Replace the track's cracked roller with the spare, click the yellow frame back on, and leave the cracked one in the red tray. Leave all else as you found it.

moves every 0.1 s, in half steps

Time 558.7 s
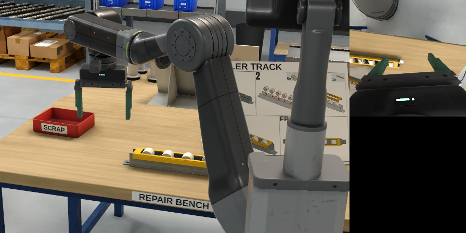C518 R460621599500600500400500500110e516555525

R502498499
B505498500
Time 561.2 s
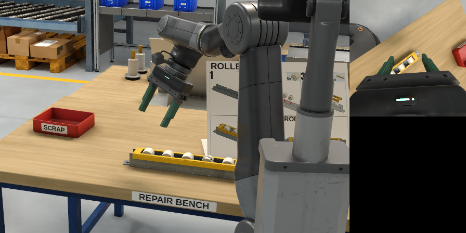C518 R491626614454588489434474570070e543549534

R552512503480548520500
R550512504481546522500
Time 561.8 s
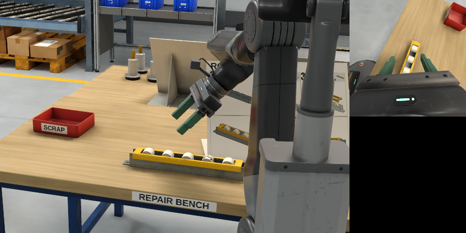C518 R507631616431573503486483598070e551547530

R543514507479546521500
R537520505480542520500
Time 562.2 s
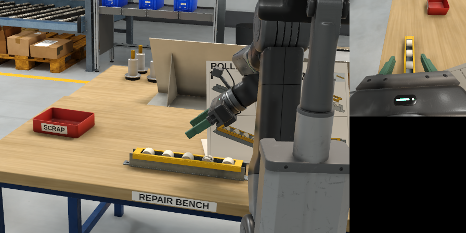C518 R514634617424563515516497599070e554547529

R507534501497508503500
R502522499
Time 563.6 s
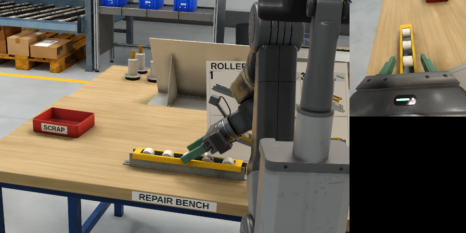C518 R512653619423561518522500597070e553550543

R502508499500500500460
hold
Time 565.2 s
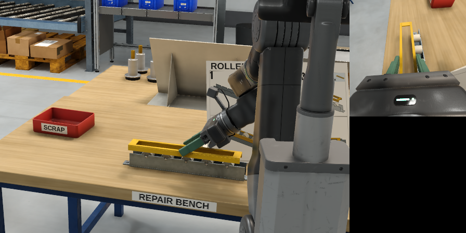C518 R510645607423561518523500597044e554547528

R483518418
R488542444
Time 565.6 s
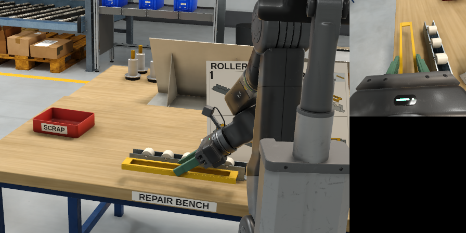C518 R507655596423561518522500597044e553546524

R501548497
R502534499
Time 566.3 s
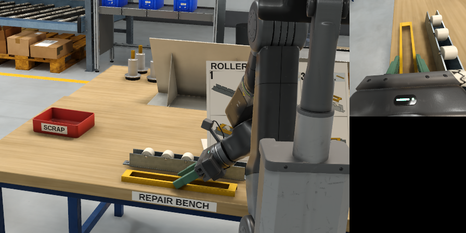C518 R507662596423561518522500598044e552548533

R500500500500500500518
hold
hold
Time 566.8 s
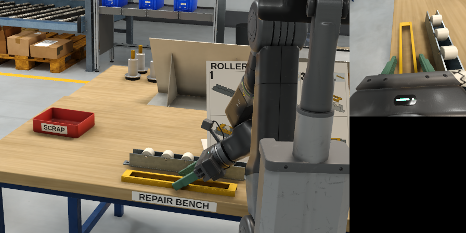C518 R507662596423561518522500597062e552548533

hold
R502486499
R502464499
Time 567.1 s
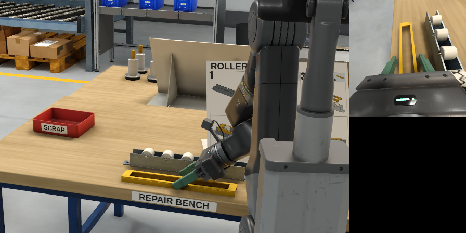C518 R507662596423561518522500597062e553548532

R503438501500500500484
R509418509
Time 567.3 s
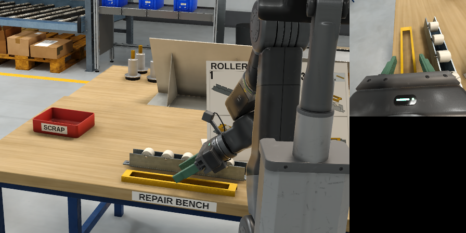C518 R507655597423561518522500597062e553546526

R526424528
R550452552
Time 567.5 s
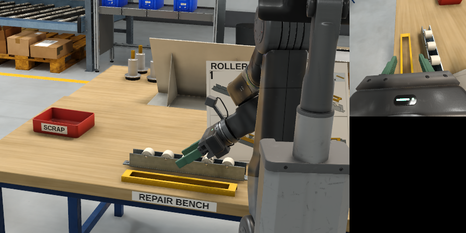C518 R510646599423562518522500597050e554545520

R565480570
R567496575
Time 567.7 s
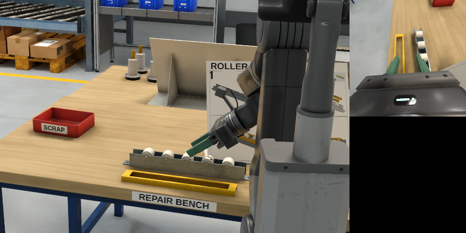C518 R517643606423562518522500597046e555546525

R554512561
R534532535
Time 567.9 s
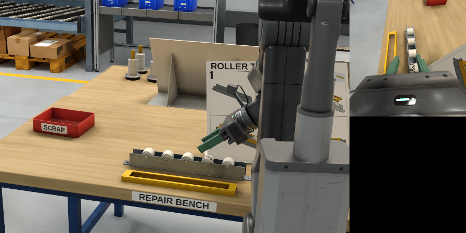C518 R522644612423561517522500598046e557548532

R516540515
R504536505
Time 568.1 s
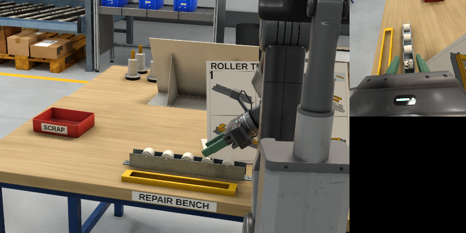C518 R526649616423561517522500598046e557549538

R500524500
R499510498
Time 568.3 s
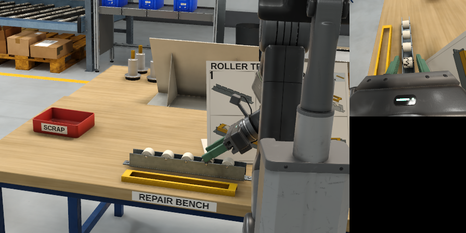C518 R526652616423561517522500598046e558550540

hold
hold
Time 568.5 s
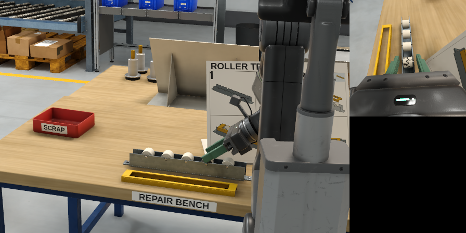C518 R526652616423561518522500597046e558550540

R499500498
hold
R498500496
hold
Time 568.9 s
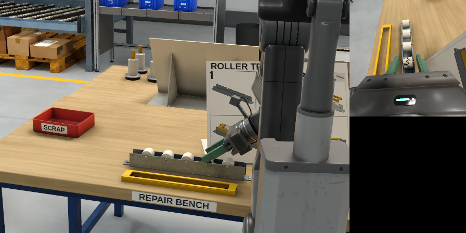C518 R526652616423561518522500597046e558550540

hold
hold
R501498497500500500460
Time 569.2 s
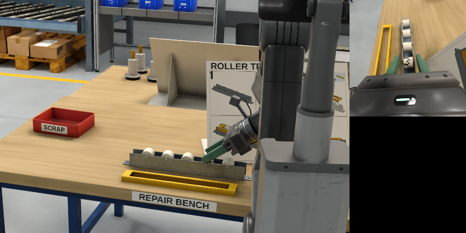C518 R525652616423561518522500597046e558550540

R501498497500500500460
R500500500500500500460
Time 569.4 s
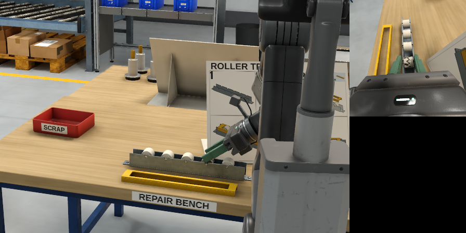C518 R526652615423561518522500597026e558549540

R500500500500500500466
hold
hold
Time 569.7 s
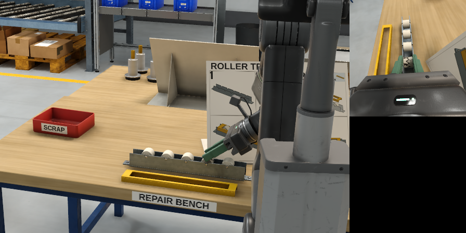C518 R526652616423561517522500597026e558550540

R499490498
R502472499
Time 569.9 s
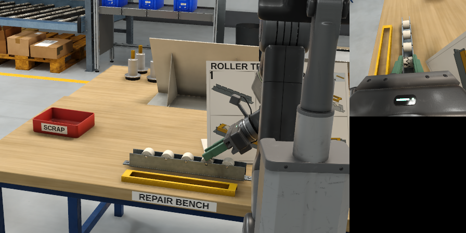C518 R526651616423561517522500597026e558549539

R497448499
R490430502500502500500
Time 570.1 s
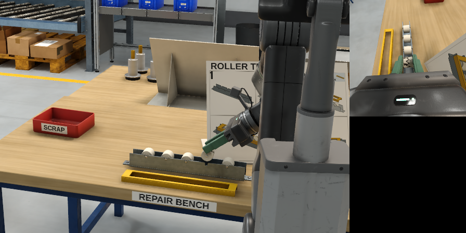C518 R525644616423561518523500597026e557548535

R464434508500504500500
R429456519502506499500
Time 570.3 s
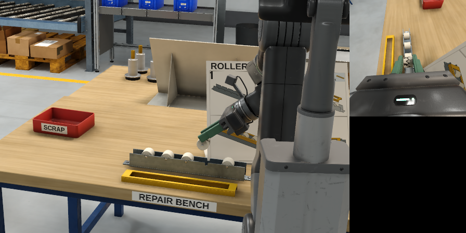C518 R520638617424562519524500597026e556547530

R404476530500508500500
R398484536500510500500
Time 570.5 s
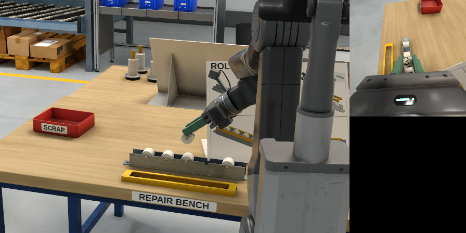C518 R512636620424562521526500596026e554547530

R399490539500510500500
R402490545502510499500
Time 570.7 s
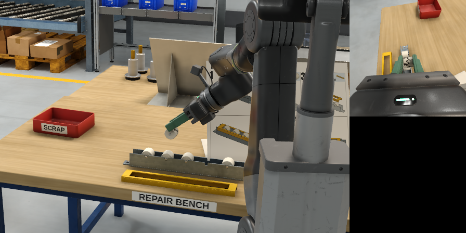C518 R498635626426563524531500595026e551547532

R403492548502512499500
R404494550500512500500
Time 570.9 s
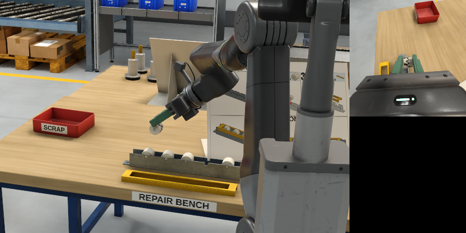C518 R490634630427563526534500594026e547548535

R406496554500512500500
R407498557500514500500
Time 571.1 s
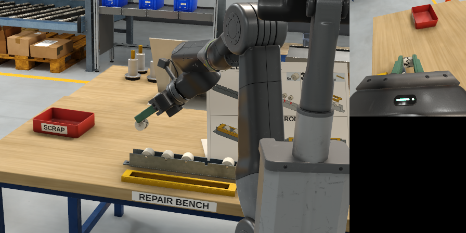C518 R477634637429563530539500592026e543550539

R410498558500514500500
R411498560502512499500
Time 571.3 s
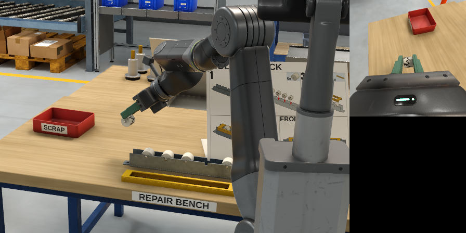C518 R467633644430564533543500590026e537553544

R412500562502512499500
R413502564499514498500
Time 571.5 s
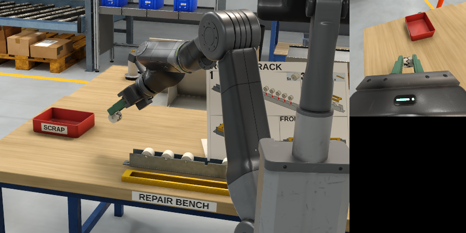C518 R457634651432564536547500588026e531556550

R416504567500514500500
R418504570502512499500
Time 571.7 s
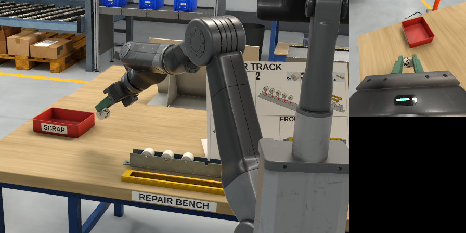C518 R448634659435565539551500586026e525560555

R421506573502510499500
R424508574500512500500
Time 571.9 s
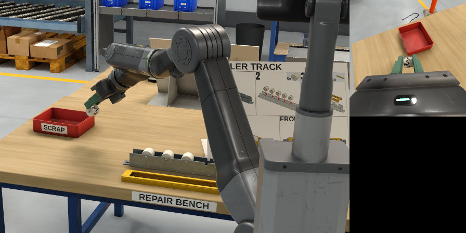C518 R441635665436565541554500584026e518566561

R428510574500512500500
R434512576500510500500
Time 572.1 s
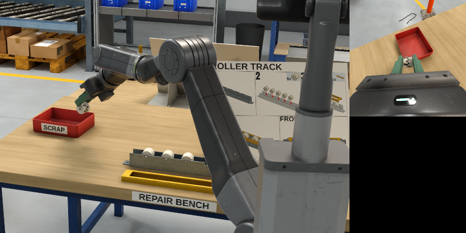C518 R432636673438566543557500582026e511574567

R446512566500506500500
R465510549503504501500
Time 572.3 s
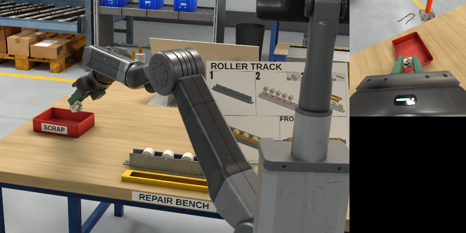C518 R425638682439566545559500580026e505582573

R483504530503504501500
R494500511
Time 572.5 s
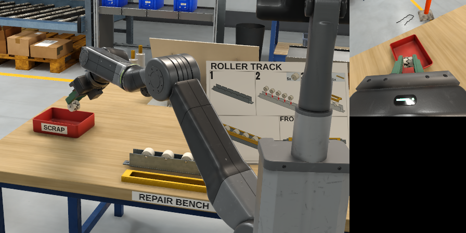C518 R423638684440565546560500580026e503586576

hold
hold
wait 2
